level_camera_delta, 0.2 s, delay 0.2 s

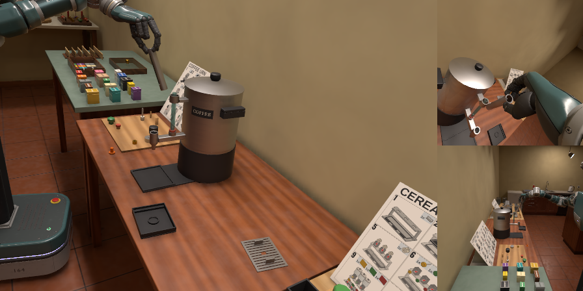R -183 212 1024, 39 91 -12, 87 -41 -27, 14, tips 15 33 124, 24 62 125, 6 62 125, -10 43 56, -22 42 51. Base. Camera 656, 5 45 89, 99 -12 0

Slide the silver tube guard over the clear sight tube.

R507502507498502497486t501518494i499492497m500491496r500499500l501499501 B500500500
